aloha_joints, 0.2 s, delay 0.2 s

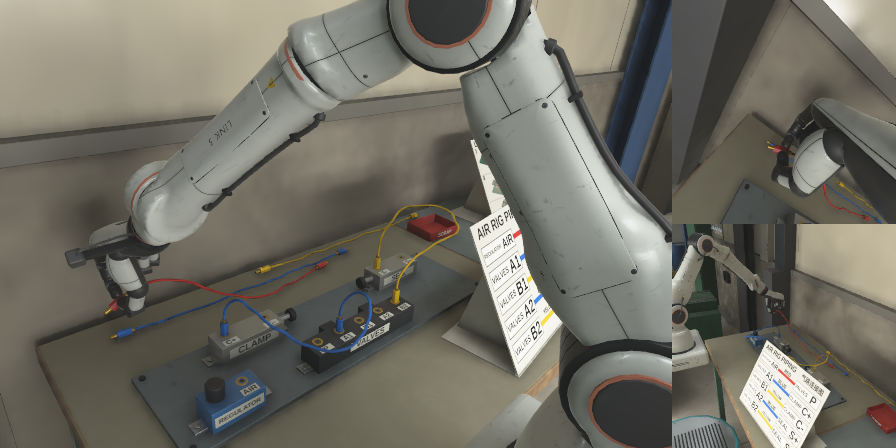R joints -23 28 103 112 -19 -89, 722 232 155, 15 -1 -99, 99 3 14, 0, tips 26 52 153, 26 80 155, 8 57 91, -15 61 80, -31 59 73. Torso joints 578. Base. Camera 3 441 627, 66 -63 -42, -67 -74 5
[-0.401, 0.496, 1.804, 1.961, -0.330, -1.555, 0.00, 0.026, 0.052, 0.153, 0.026, 0.080, 0.155, 0.008, 0.057, 0.091, -0.015, 0.061, 0.080, -0.031, 0.059, 0.073, 0.578, 0.000, 0.000, 0.000]

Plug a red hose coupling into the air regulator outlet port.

[-0.505, 0.375, 1.942, 1.958, -0.623, -1.569, 0.00, 0.027, 0.071, 0.143, 0.030, 0.062, 0.145, 0.008, 0.057, 0.091, -0.014, 0.061, 0.080, -0.030, 0.058, 0.074, 0.578, 0.000, 0.000, 0.000]
